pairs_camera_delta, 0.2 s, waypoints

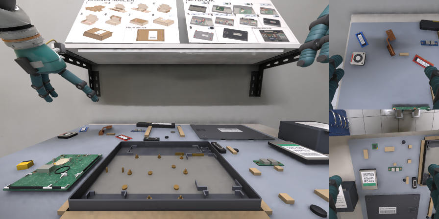R 292 -80 157, 0 99 14, -100 0 1, 126, tips 0 -75 146, 12 74 147, -12 74 147. L -291 -41 343, 0 67 74, 100 5 -4, 125, tips 0 72 146, 12 -70 147, -12 -70 147. Base. Head 0 8. Camera 974, 0 -99 -14

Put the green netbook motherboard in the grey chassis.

R: position x=+0 y=+0 z=+0 | L: position x=+10 y=+23 z=-19 rotation rx=-6.5 ry=+10.2 rz=+10.0 grip=-5 thumb thumb_x=+0 thumb_y=-3 thumb_z=+1 index index_x=+0 index_y=+2 index_z=+1 middle middle_x=+0 middle_y=+2 middle_z=+1
